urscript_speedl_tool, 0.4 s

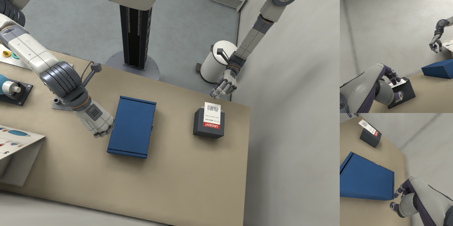R -116 654 155, -9 99 -14, 84 0 -54, 5, tips 15 32 124, 16 61 125, 6 44 74, -10 40 66, -22 39 60. L 337 729 349, -53 55 -64, 9 79 61, 24, tips 15 -27 124, 24 -66 125, 6 -66 126, -10 -40 66, -21 -39 59. Camera 1612, 17 93 32, 98 -18 0

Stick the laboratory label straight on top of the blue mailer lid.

speedl(in_tool([0.000, 0.000, 0.000, 0.00, 0.00, 0.00]), a=5) # right
rq_move(240) # right
set_thumb([0.000, 0.000, 0.000]) # right
set_index([0.000, 0.000, 0.000]) # right
set_middle([0.000, 0.000, 0.000]) # right
set_ring([0.000, 0.000, 0.000]) # right
set_little([0.000, 0.000, 0.000]) # right
speedl(in_tool([0.000, 0.003, 0.002, 0.00, 0.00, 0.00]), a=5) # left
rq_move(191) # left
set_thumb([0.000, 0.000, 0.000]) # left
set_index([0.000, 0.000, 0.000]) # left
set_middle([0.000, 0.000, 0.000]) # left
set_ring([0.000, 0.000, 0.000]) # left
set_little([0.000, 0.000, 0.000]) # left
